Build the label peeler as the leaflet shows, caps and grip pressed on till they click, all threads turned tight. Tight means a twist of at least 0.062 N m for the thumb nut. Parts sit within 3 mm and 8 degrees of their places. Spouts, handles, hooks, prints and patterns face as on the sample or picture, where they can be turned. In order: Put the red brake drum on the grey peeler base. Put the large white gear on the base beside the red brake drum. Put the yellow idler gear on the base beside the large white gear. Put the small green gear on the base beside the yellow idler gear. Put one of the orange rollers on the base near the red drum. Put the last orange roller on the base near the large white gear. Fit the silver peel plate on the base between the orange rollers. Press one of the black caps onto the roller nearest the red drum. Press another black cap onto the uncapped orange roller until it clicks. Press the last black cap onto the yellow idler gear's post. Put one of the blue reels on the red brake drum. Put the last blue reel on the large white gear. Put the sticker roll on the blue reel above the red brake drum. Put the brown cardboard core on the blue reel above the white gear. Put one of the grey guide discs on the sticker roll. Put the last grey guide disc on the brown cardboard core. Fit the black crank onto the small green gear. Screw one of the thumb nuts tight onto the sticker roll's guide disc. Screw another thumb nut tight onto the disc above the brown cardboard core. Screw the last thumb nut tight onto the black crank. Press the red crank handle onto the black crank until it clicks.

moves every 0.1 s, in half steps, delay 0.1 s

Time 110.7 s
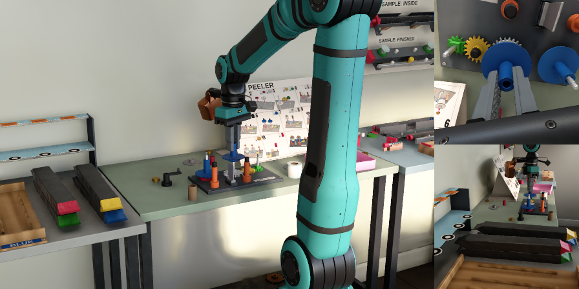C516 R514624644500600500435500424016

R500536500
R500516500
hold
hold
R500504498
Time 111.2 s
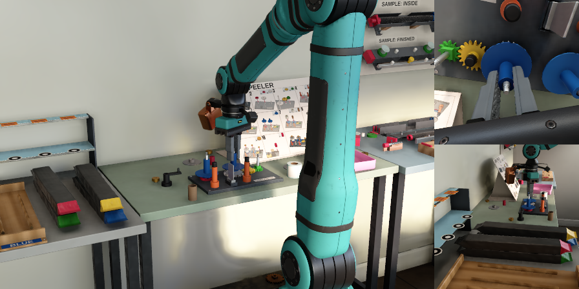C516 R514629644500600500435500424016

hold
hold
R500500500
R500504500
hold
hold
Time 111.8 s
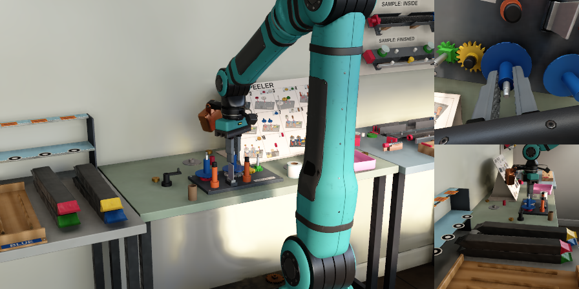C516 R514630644500600500435500424016

hold
R500498498500500500540
hold
hold
hold
hold
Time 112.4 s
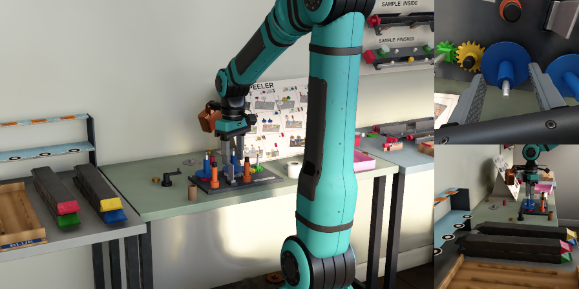C516 R514630644500600500435500424056

hold
R500490500
R500474500
R514450498
R537424499
R572424500
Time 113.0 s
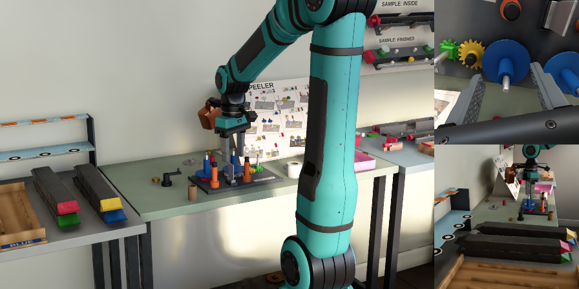C516 R515625644500600500435500424056

R612450502
R639488503
R652516504
R646530504
R631534503
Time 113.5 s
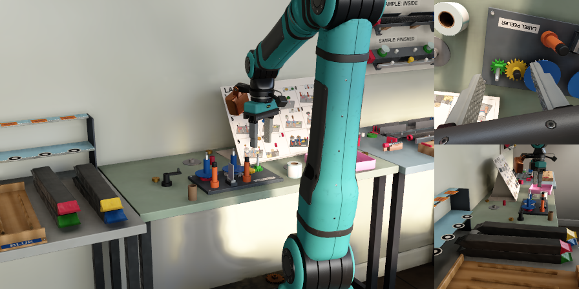C516 R540618645499600500435500424056

R604530502
R570526500
R539520500
R518512499
hold
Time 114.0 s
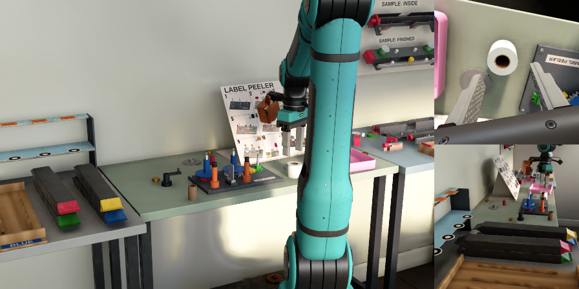C516 R558624646500600500435500424056

hold
hold
R500510498
R500526498
R500546498
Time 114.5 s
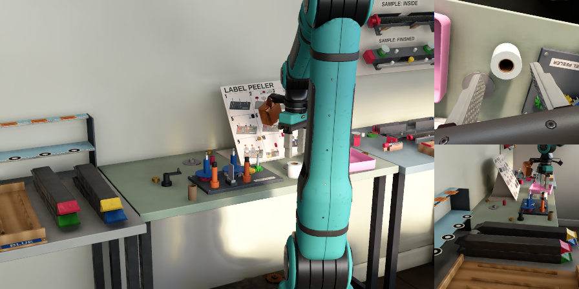C516 R559627646500600500435500424056

R500558498
R501552498
R501538498
R501520498
hold
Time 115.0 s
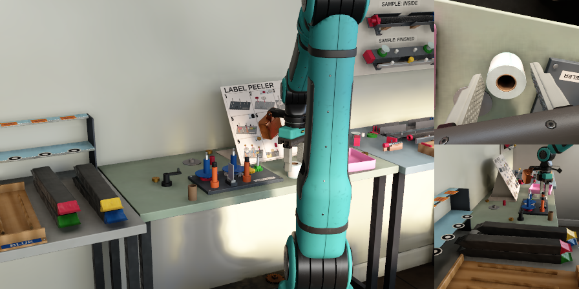C516 R559637646500600500435500424056

hold
hold
R500496498500500500482
hold
hold
R500498500
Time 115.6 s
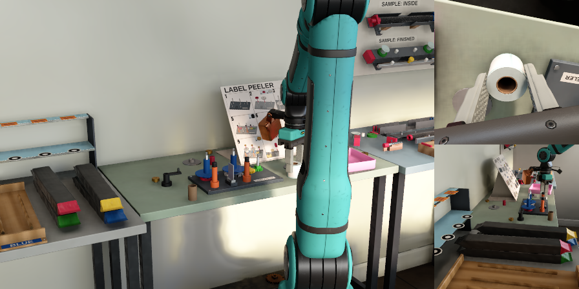C516 R559637646500600500435500424043

hold
R500498500500500500494
R500496498
R500484498
R495466497
R476438496
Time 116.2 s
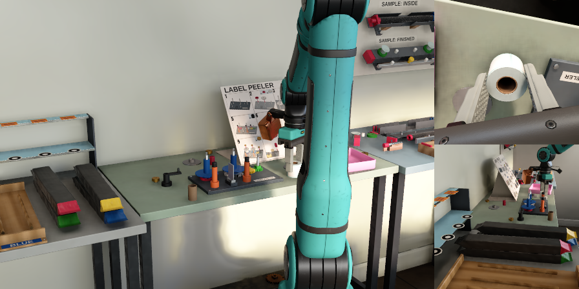C516 R559635646500600500435500424043

R450418490
R415414485500498500500
R387422479500496500500
R368436476500494502500
R360446476500494502500
